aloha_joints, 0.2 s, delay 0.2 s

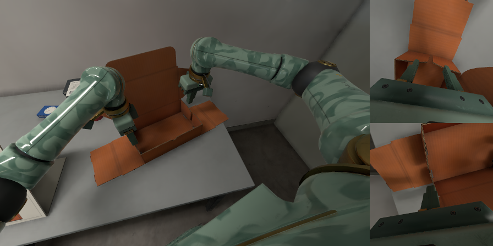R joints 80 55 -69 103 106 -100 74, 547 -273 105, 20 11 -97, -4 99 11, 0. L joints 76 3 -64 81 111 -137 31, 510 -13 87, -1 0 -100, 100 4 -1, 61. Torso joints 252. Base. Camera 169 -37 501, 55 -31 -77, -49 -87 0
[1.318, 0.057, -1.116, 1.408, 1.945, -2.390, 0.533, 0.55, 1.395, 0.957, -1.205, 1.796, 1.849, -1.739, 1.297, 0.00, 0.252, 0.000, 0.000, 0.000]

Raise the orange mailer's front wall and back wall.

[1.285, 0.061, -1.118, 1.421, 1.902, -2.375, 0.520, 0.56, 1.345, 1.066, -1.198, 1.656, 1.935, -1.772, 1.072, 0.00, 0.251, 0.000, 0.000, 0.000]
